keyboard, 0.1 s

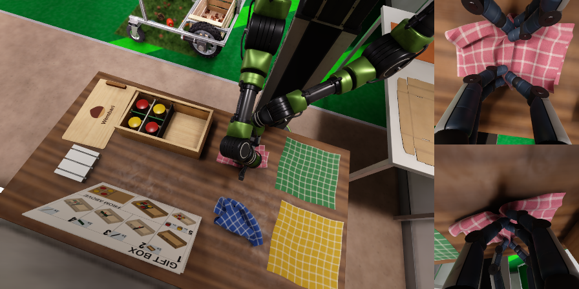R 165 777 280, 1 97 25, -96 -7 29, 0, tips 0 -4 146, 12 7 147, -12 2 146. L 188 777 354, -2 96 -29, -96 6 29, 0, tips 0 5 146, 12 -7 147, -12 -8 147. Base. Camera 813, 6 91 41, 100 -7 0

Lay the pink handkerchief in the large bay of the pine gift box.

R> r6 L> r6
